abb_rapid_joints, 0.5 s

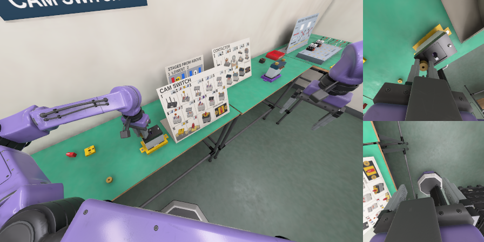R joints 149 60 45 97 77 118 -152, 480 -360 258, 0 0 -100, -64 -76 0, 94. L joints 105 69 81 128 -46 -111 89, 396 237 124, 0 0 -100, -9 -100 0, 22. Torso joints 727. Base. Camera 126 12 588, 63 10 -77, 16 -99 0
T_ROB_R: MoveAbsJ [148.7,60.2,44.8,96.9,76.6,117.7,-152.5], vmax, fine, tool0;
T_ROB_R: g_MoveTo 94.0;
T_ROB_L: MoveAbsJ [105.5,69.4,81.1,128.1,-46.2,-110.9,89.5], vmax, fine, tool0;
T_ROB_L: g_MoveTo 22.2;
Set_torso [727.1];
Set_base [0.0,0.0,0.0];

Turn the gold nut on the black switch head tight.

T_ROB_R: MoveAbsJ [148.7,60.1,44.8,96.9,76.6,117.8,-152.5], vmax, fine, tool0;
T_ROB_L: MoveAbsJ [98.8,69.6,88.2,128.1,-45.8,-114.2,19.8], vmax, fine, tool0;
T_ROB_L: g_MoveTo 0.4;
